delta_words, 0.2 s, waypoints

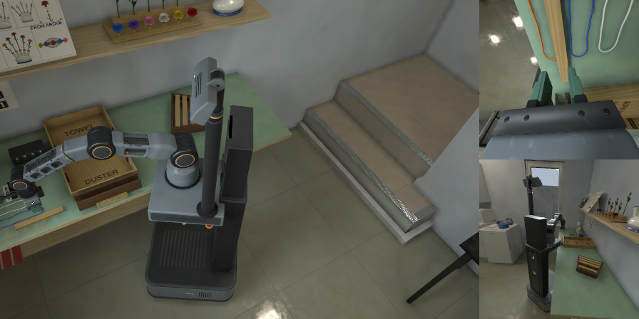R -688 1430 861, 0 100 -1, -54 1 84, 30. Base. Camera 1534, 8 77 63, 99 -11 0

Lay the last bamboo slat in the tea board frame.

R left 3 down 9 near 3 B500500500
